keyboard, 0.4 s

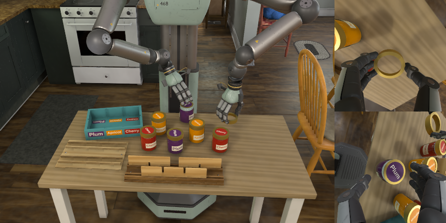R 68 795 1311, 43 84 -35, 21 -46 -86, 91, tips 0 -55 145, 23 53 147, 0 53 147, -23 54 147. L 273 793 1163, -3 100 -1, 85 4 53, 65, tips 0 40 145, 23 -35 146, 0 -43 147, -23 -36 147. Base. Camera 1703, -1 55 84, 100 2 0

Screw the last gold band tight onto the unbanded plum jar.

R> a8 f2 w2 e7 l10 L> a28 r4 w19 q2 x15
